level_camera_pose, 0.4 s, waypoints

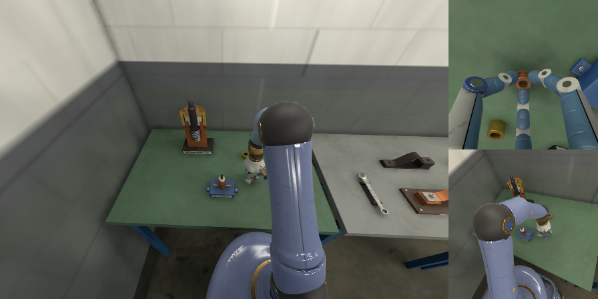R 131 691 461, 0 100 0, -100 0 4, 16, tips 0 -16 146, 14 8 146, -14 8 146. Base. Camera 724, 0 73 68, 100 0 0
R533673365500600500400500504016t500500500i500500500m500500500 B500500500

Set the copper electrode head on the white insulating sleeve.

R522657362500600500400500504001t500515492i479488487m519488488
